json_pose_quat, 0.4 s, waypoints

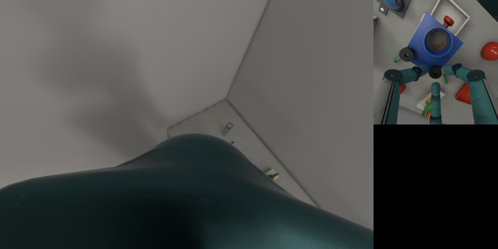R -8 -414 159, 0 -1 -100, 72 69 -1, 34, tips 0 -26 152, 22 13 152, -22 13 152. Base. Camera 90 9 962, 42 6 -91, 15 -99 0
{"arm": {"position": [-0.008, -0.414, 0.159], "rotation": [0.001, 0.392, 0.920, -0.005], "gripper": 0.034, "thumb": [0.000, -0.026, 0.152], "index": [0.022, 0.013, 0.152], "middle": [-0.022, 0.013, 0.152]}, "base": [0.000, 0.000, 0.000]}

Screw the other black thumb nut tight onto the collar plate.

{"arm": {"position": [-0.008, -0.415, 0.144], "rotation": [0.000, 0.208, 0.978, -0.013], "gripper": 0.021, "thumb": [0.000, -0.017, 0.152], "index": [0.015, 0.009, 0.152], "middle": [-0.015, 0.009, 0.152]}}
